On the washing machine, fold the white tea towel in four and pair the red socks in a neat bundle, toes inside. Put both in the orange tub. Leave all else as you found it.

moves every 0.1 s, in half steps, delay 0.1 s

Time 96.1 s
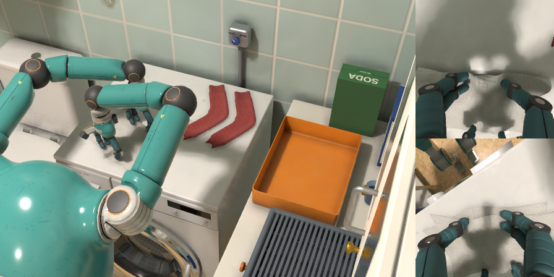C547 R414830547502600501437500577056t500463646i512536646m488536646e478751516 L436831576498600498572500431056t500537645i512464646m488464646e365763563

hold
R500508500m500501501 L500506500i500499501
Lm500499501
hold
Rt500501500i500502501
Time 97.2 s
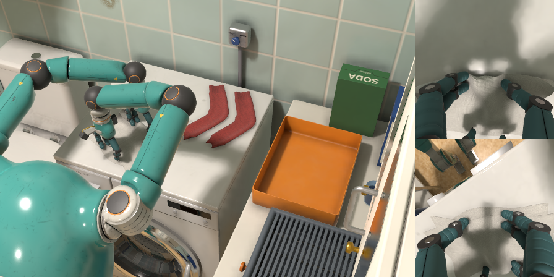C547 R414829545502600502438500578058t500463645i512537647m488537647e478750515 L436832576498600499572501431056t500537645i512464647m488464647e365763563

R500518496500502500500
hold
R502508498 Li500498500
hold
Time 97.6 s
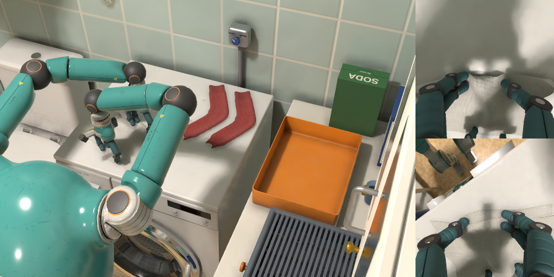C547 R413831545502600502439499580057t500463645i512537646m488536646e478750515 L436832576498600499572501431056t500537645i512464647m488464647e365763563

hold
R502510500t500505500i500495500m500495500 L500508500t500495500i500505500m500505500
L500510500
Rt500505500
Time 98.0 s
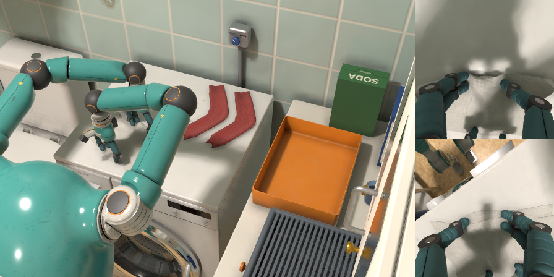C547 R413831545501600503439499579053t500465645i512535646m488536646e478750515 L436832576498600499572501431053t500535645i512465647m488465647e365763563

R502508498t500505500i500495500m500496500 L500508500t500495500i500505500m500505500
Rt500505500m500496501 Li500505500m500505500
Rt500505500i500496501m500496501 Lt500496500i500505500m500505500
Rt500505500i500496501m500496501 Lt500495500i500505500m500505500
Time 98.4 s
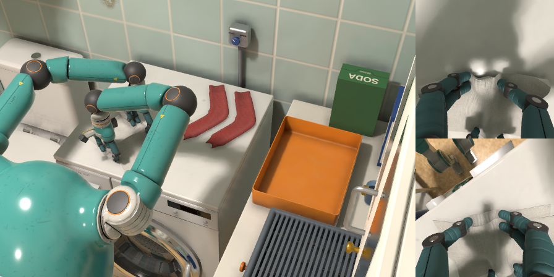C547 R413831545501600503439499579044t500470646i512532646m488533646e478750515 L436832576498600499572501431045t500531645i512468646m488468646e365763563

Rt500505500i500495500m500495500 Li500505500
Rt500505500i500495500m500495500 Lt500495500i500505500m500505500
Rt500505500i500495500m500495500 Lt500495500i500505500
Rt500505500i500495500 Lm500505500
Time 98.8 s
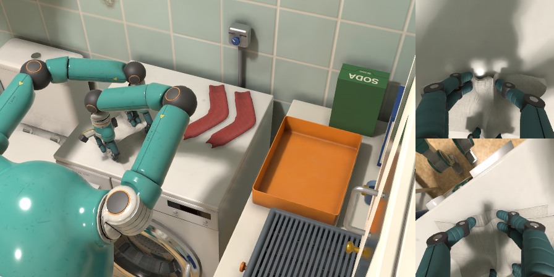C547 R413831545501600503439499579033t500477646i512527647m488528646e478750515 L436832576498600499572501431036t500525645i512472646m488472646e365763563

Rt500505500i500495500m500496500 Lt500495500i500505500
Rt500505500i500495500m500496500 Lt500495500m500504500
Rt500505500i500495500m500496500 Li500505500m500504500
Rt500505500i500495500m500496501 Lt500495500i500505500m500504500
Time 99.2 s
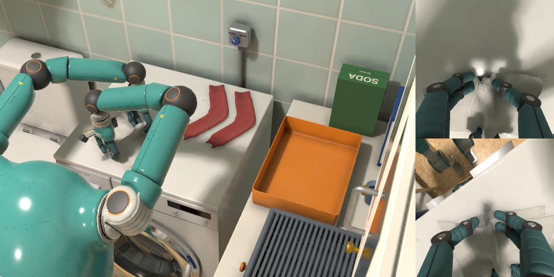C547 R413831545501600503439499580023t500483646i512523646m488525646e478750515 L436832576498600499572501431028t500520645i512476646m488475646e365763563

Rt500505500m500496501 Lt500495500
Rt500505500i500496501m500496501 Lt500495500i500505500m500504500
Rt500505500i500496500m500496500 Lt500495500m500504500
Rt500505500i500495500m500496500 L500510500t500495500i500505500
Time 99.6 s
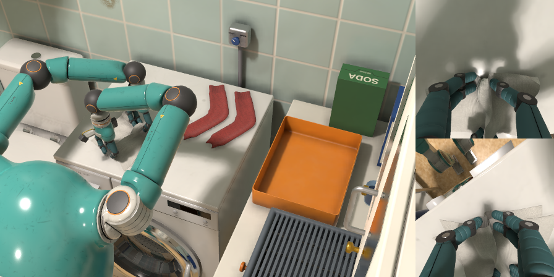C547 R413831545501600503439499579013t500489646i512519647m488521646e478750515 L436832576498600499572501431020t500515645i512479647m488478646e365763563

Rt500505500i500495500m500496500 Lt500495500i500505500m500504501
Rt500505500i500495500m500496500 Lt500495500i500505500
Rt500506500i500495500m500496501 Lt500495500i500505500m500504501
Rt500506499i500495500m500496500 Lt500494500i500505500m500505500
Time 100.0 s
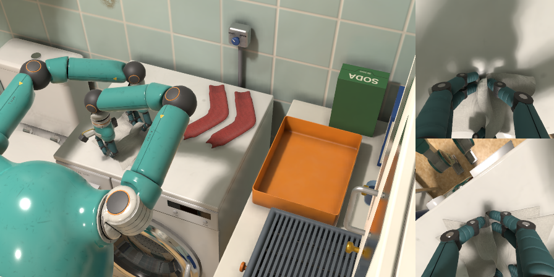C547 R413831545502600503439499579006t500493646i512516647m488518647e478750515 L436832576498600499572501431013t500511646i512482647m488481647e365763563

Ri500494500m500495500 Lt500499500i500506500m500505500
R502512500t500502499i500494500m500499500 Lt500500499i500506499m500505500
Rt500509496i500494498m500495498 Li500501499m500506500
Rt500521489i500485494m500486495 Lt500498499i500502499m500501500
Rt500530480i500477489m500478490 Lt500486494i500510496m500509497
Rt500531479i500475488m500477490 Lt500475487i500519492m500517492
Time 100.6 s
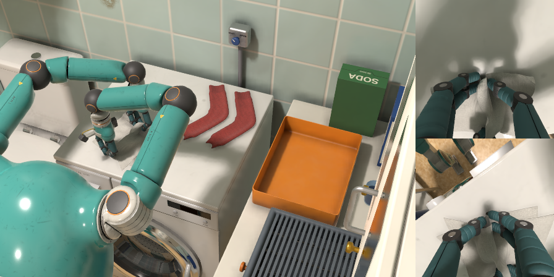C547 R413831545501600502439499580001t500497646i512514647m488515646e478750515 L436832576498600499572501431010t500511646i512484647m488484647e365763563

L502510500t500470481i500525489m500523489
Rt500529479 Lt500474483
hold
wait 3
R502494498498498498500 L502492500
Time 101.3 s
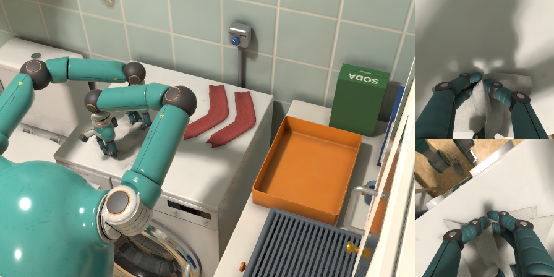C547 R413831545502600503439499580000t500497645i512513646m488515646e478750515 L436833576498600499572501431002t500505643i512487645m488486645e365763563

R502478498498494498500 L502476500
R502462500498492500500 L500462500500498500500
R502456500500492500500 L500456498500496500500
R504452498500488500500 L502450498500494498500
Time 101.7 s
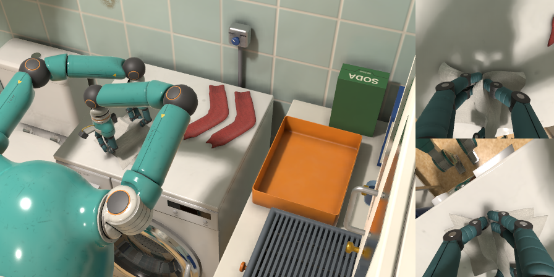C547 R414824545502600502436500577000t500497645i512512646m488516646e479747514 L436826575498600499573500432001t500505643i512488645m488486645e364760563

R506454496500482500500e507474485 L502452500498490500500
R508460497498484500500 L502458500498490500500
R504468498498488500500 L504468498500492500500
R502482500500492500500 L502484500
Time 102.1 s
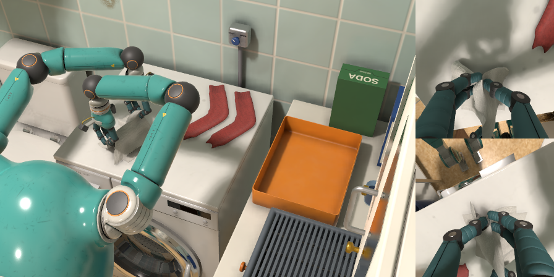C547 R415816544502600501428500569000t500497645i512512646m488516646e480743511 L437817575499600498577500437001t500505643i512488645m488486645e365756562

hold
hold
hold
hold
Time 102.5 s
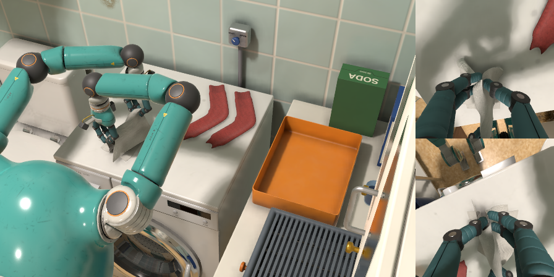C547 R415815544502600502426500568000t500497645i512512646m488516646e480743511 L437816575499600498578500437001t500505643i512488645m488486645e365755562

hold
R512482495500498500500 L506482498500496500500
R524462492500494500500 L516462495500492500500
R533448488500492500500 L524450492500492500500
R539448485500492500500 L526452492500490502500
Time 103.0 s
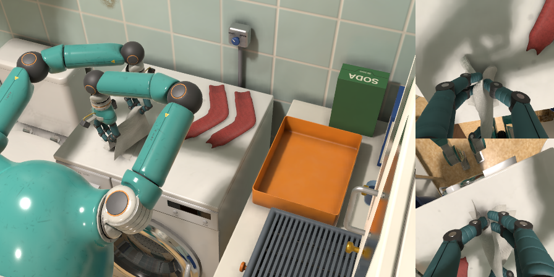C547 R418811543502600502425500566000t500497645i512512646m488516646e483741509 L438812575499600498580500439001t500505643i512488645m488486645e366753561

R545454483500488498500 L529456492502488500500
R549464480500484498500e539484461 L533462490502486498500
R553470480502484498500m500476489e541488459 L533468490502484498500
R553476480502484498500e541496461 L533474490504484500500
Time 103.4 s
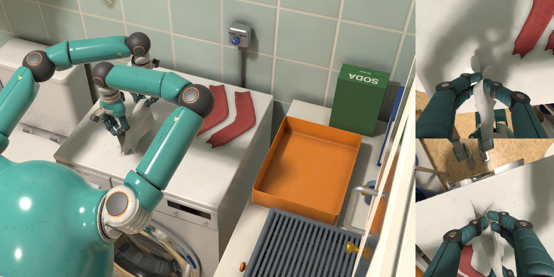C547 R427801540502600503419500559000t500497645i512512646m488516646e491738502 L445802573499600499584500446001t500505643i512488645m488486645e373750556

R545482483502486498500e536498465 L531482490504486500500
R537486485502490498500e528498470 L525486490502488498500
R522492492500494498500e515498483 L514492495
R506498498
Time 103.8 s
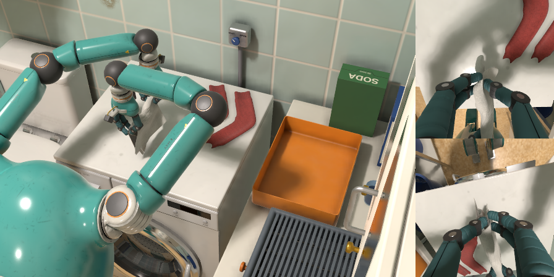C547 R438796536503600505414500551000t500497645i512512646m488516646e499737493 L452797571500600501590500456001t500505643i512488645m488486645e380748551

hold
hold
hold
hold
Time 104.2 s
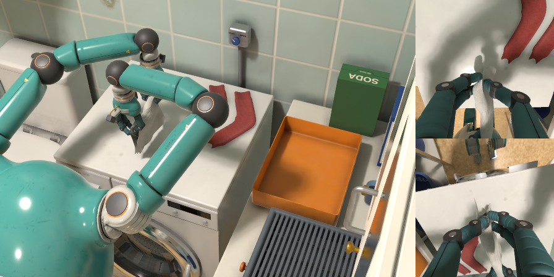C547 R438796536503600505413501550000t500497645i512512646m488516646e499737493 L452797571500600501590500456001t500505643i512488645m488486645e380748551

hold
hold
hold
hold
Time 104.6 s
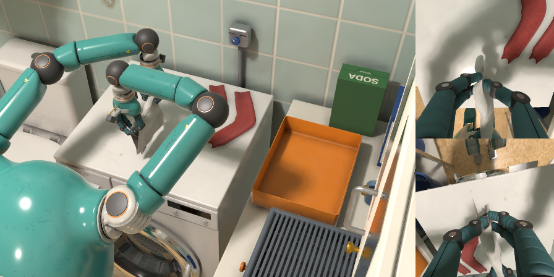C547 R438796536503600505413501550000t500497645i512512646m488516646e499737493 L452797571500600501590500456001t500505643i512488645m488486645e380748551

hold
hold
hold
hold
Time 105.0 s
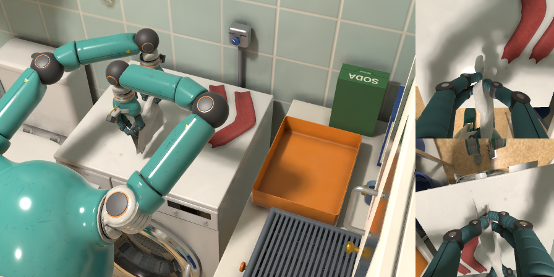C547 R438796536503600505414501550000t500497645i512512646m488516646e499737493 L452797571500600501590500456001t500505643i512488645m488486645e380748551

hold
hold
hold
hold
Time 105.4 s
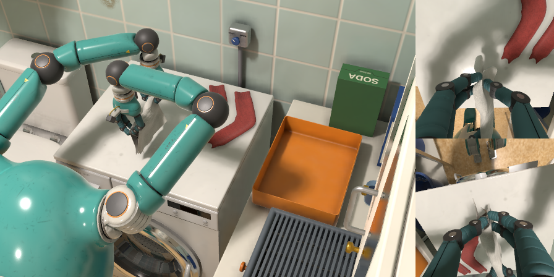C547 R438796536503600505414501550000t500497645i512512646m488516646e499737493 L452797571500600501590500456001t500505643i512488645m488486645e380748551

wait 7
R482496507 L482502507
R463492517500500502500 L463504515498498502500
R451488522498500502500 L449504520
R449488522498498502500 L447504522496500500500
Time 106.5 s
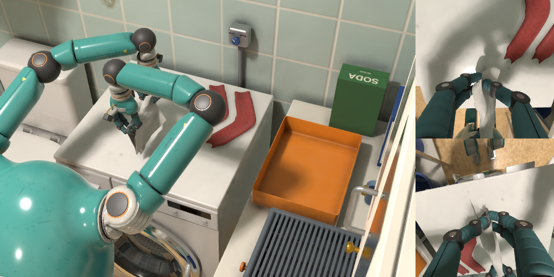C547 R434795537503600505414500550000t500497645i512512646m488516646e496736496 L448798572500600500590500457001t500505643i512488645m488486645e376747553

R449490522498498502500 L449504522e451492522
R451492520 L453508519496500502500
R463500515 L463512513
R477512510 L475520510
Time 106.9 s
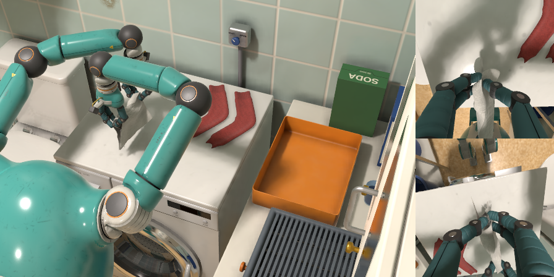C547 R422793542502600503413500550000t500497645i512512646m488516646e485736504 L436799577499600498590500457001t500505643i512488645m488486645e364747559

R490524505e491504509 L486526505
R498528502e498506504 L498530502
R508526497500500502500e508508499 L510528497
R520524493 L520524493
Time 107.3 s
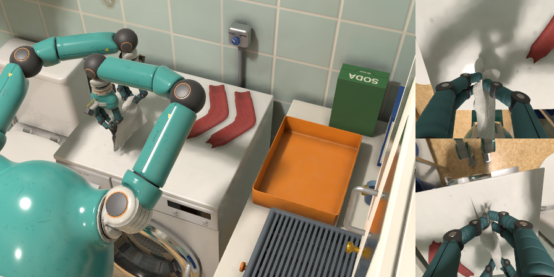C547 R420797543501600503413500550000t500497645i512512646m488516646e484736505 L434804578499600497590500457001t500505643i512488645m488486645e362749560

R525518490 L525518490
R527516488 L527518488
R527514488 L527516488
R527514488 L527514488
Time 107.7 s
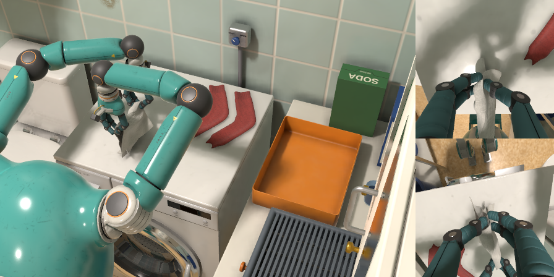C547 R425802541501600503413499550000t500497645i512512646m488516646e489739503 L439809576499600497590500457001t500505643i512488645m488486645e367751560

R525514490 L525514490
R524512492 L523512490
R514508493 L514508495
hold
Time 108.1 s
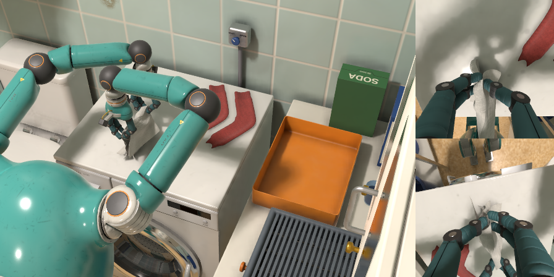C547 R431805539501600503413499550000t500497645i512512646m488516646e495741500 L445812573498600497590500457001t500505643i512488645m488486645e373754558

hold
hold
hold
hold
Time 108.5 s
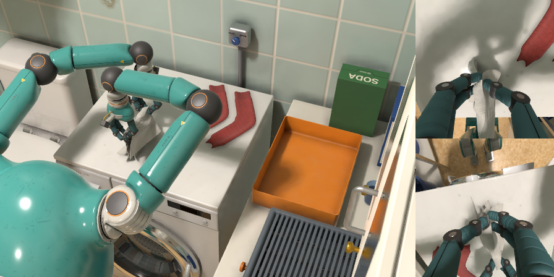C547 R431805539501600503413499550000t500497645i512512646m488516646e495741500 L445812574499600498590500457001t500505643i512488645m488486645e373754558

hold
hold
hold
hold
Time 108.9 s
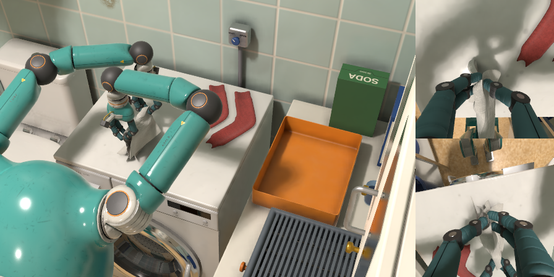C547 R431805539501600503413499550000t500497645i512512646m488516646e495741500 L445812574499600497590500457001t500505643i512488645m488486645e373754558

hold
hold
hold
hold
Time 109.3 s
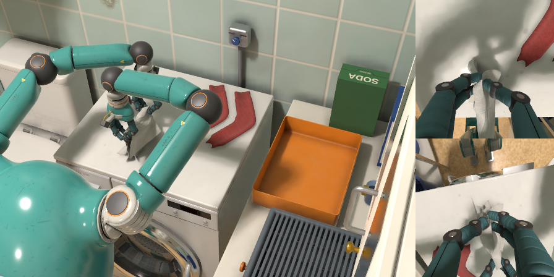C547 R431805539501600503413499550000t500497645i512512646m488516646e495741500 L445812574499600497590500457001t500505643i512488645m488486645e373754558

R512504497 L512506495
R522508492 L523512490
R527510490498500498500 L527516488
R525508490 L525514488502500500500
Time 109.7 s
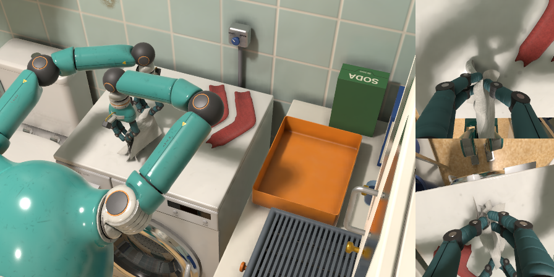C547 R433806538501600503413499550000t500497645i512512646m488516646e497741499 L447813573499600497590500457001t500505643i512488645m488486645e375755557

R518512493 L518516493
R508518497 L508520497
R496522502 L494520502
R484522505e489502513 L484516507
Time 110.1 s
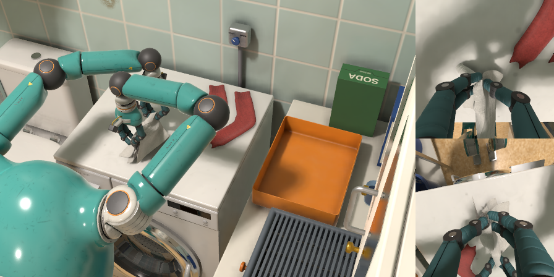C547 R437809537502600502413500550000t500497645i512512646m488516646e499743497 L451817571499600498590501457001t500505643i512488645m488486645e379757555

R480522507 L481514509
R478522508 L480514507
R480524507 L482514507
R482522507 L482512507
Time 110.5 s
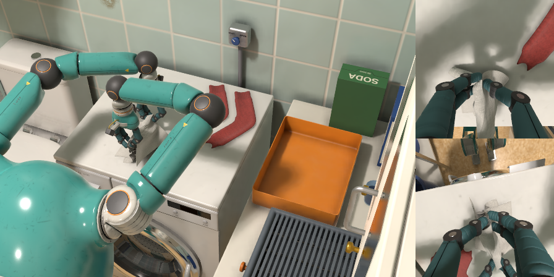C547 R433813538502600502413501550000t500497645i512512646m488516646e496744501 L447820572499600498590500457001t500505643i512488645m488486645e375758558

L488506505
R496502500 L496502502
hold
hold
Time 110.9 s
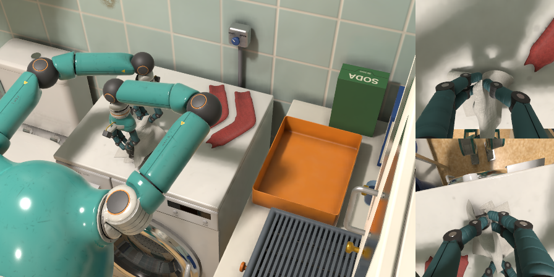C547 R431816539502600502413501550000t500497645i512512646m488516646e495746503 L445822574499600498590500457001t500505643i512488645m488486645e373758559

R500500500
R502502500500498500500
R512506495500490500500 L500504500500492500500
R521510490500482500500 L498506498498482498500
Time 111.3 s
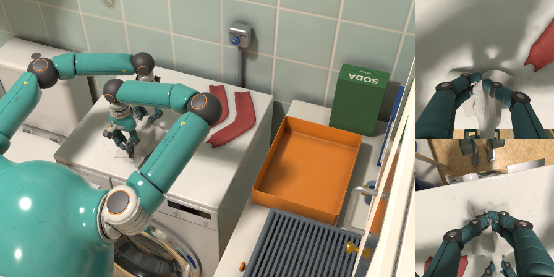C547 R432817538502600502412501547000t500497645i512512646m488516646e496746502 L445822574499600498591500459001t500505643i512488645m488486645e373758559

R525512490500478500500 L498508498498478498500
R523514490500478500500 L496510500500478500500
R521518490500480502500 L494512500500480500500
R516520493500482502500 L494512500500482500500
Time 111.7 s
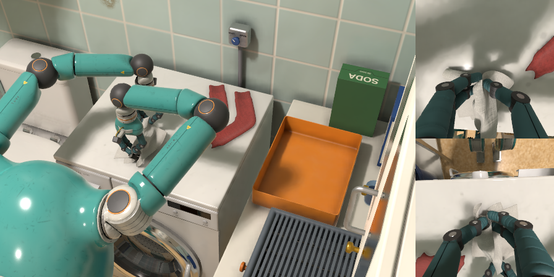C547 R436819537501600502406500534000t500497645i512512646m488516646e499748500 L444824573500600498596500472001t500505643i512488645m488486645e372759560

R506524496500488500500 L494514500500488500500
R496526500e495506508 L492514501
R490528503 L490516501
R490524501 L492514501
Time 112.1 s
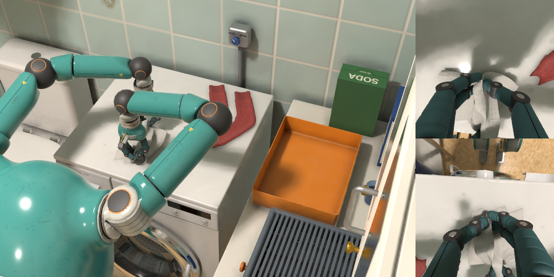C547 R437825536501600503404500528000t500497645i512512646m488516646e501751499 L443827573500600498598500478001t500505643i512488645m488486645e370760561

R494516500500502500500 L496510500
R498506500
hold
hold
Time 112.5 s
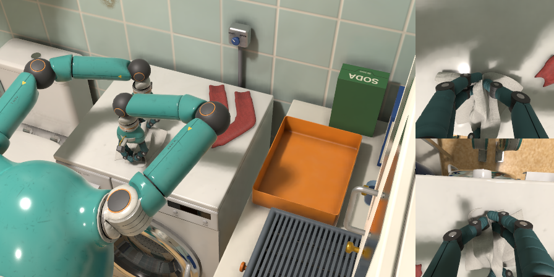C547 R436827536501600503404500529000t500497645i512512646m488516646e500752501 L442829573500600497598499478001t500505643i512488645m488486645e369761561

hold
Rt500529480i500477489m500477490 L500500502500502500500t500476485i500521491
Rt500516489i500487494m500486494 Lt500487492i500511495m500512495
Rt500490498i500506499m500503499 Lt500510500i500493500m500494500
Rt500475500i500519500m500516500 Lt500527502i500481501m500482501
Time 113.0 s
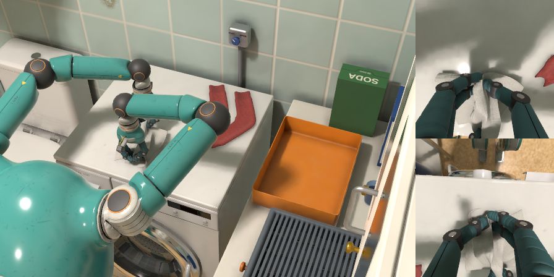C547 R436827536501600503404500529001t500495644i512512645m488515645e500752501 L442829574500600497597499477003t500507643i512487645m488486645e369761561

Rt500470501i500522501m500520501 Lt500530502i500479501m500479501
Rm500519501 Lt500521502i500484501m500485501
Rt500489500i500507500m500508500 Lt500508500i500493500m500494500
Rt500497500i500502500m500501500 Lt500501500
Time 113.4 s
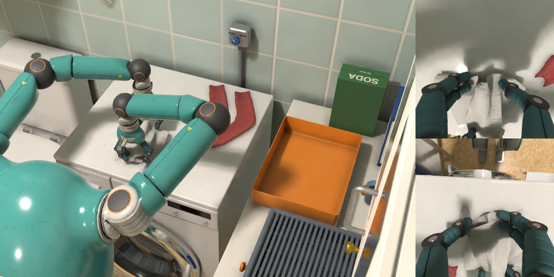C547 R436827536501600503404500529050t500466645i512533646m488535646e500752501 L442829574500600497597499477050t500535645i512467646m488467646e369761561

R500496500 L500496500
R500478500 L500478500
R500458502 L498460500
R506450506500496500500 L492450501500496500500
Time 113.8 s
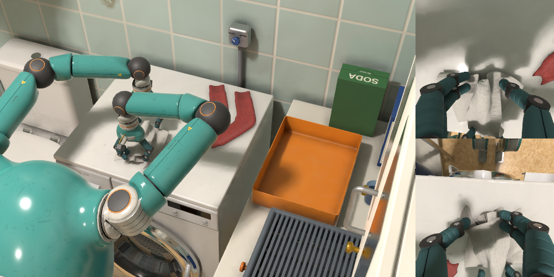C547 R436823536501600503404500529050t500466645i512533646m488534646e500750500 L442824574500600497597499477050t500534645i512467646m488467646e369759561

R515452507500488500500 L486452503500490500500
R521464513498468500500e507492487 L480464503500472500500e482470499
R527476518498450500500e511498487 L474476504500454502500e476470500
R536484522498440500500e513508489 L470486506502444502500
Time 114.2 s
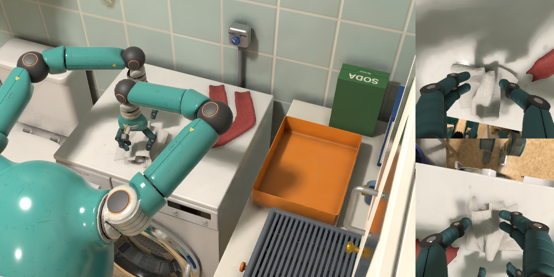C547 R440815539500600502400500507050t500466645i512533646m488534646e502748497 L438816574500600498600500497050t500534645i512467646m488467646e364752561

R542486527498436498500e515510489 L468488506502442502500
R538492529498436498500e510512495 L470494506502444502500
R532494534498438500500e506512500 L472494506502444500500
R527500536500438502500e502518506 L472498504500442498500
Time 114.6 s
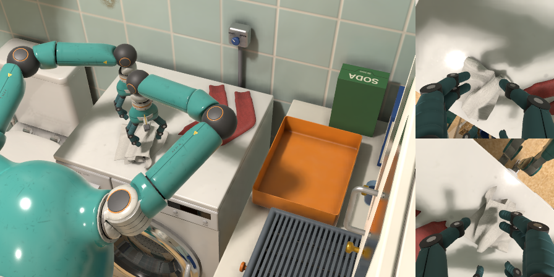C547 R447813544500600501406500467050t500466645i512533646m488534646e504750496 L432814575500600500594500534050t500534645i512467646m488467646e360749561

R521502541502438502500e499518510 L474500502496440498500
R519508547502438502500e497518512 L474504502496438498500
R518510551504438502500 L472506504496438498500
R516512549504440502500 L474508504498442496500
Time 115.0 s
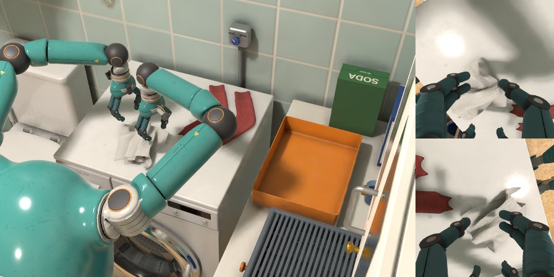C547 R452813553498600501430499428050t500466645i512533646m488534646e504754497 L426815576502600498570500571050t500534645i512467646m488467646e353747562

R515508543502446502500 L476510502498448498500
R512506533502458502500 L484506501498460498500
R508504522502472502500 L492504501498472498500
R503502510502486502500 L496502500
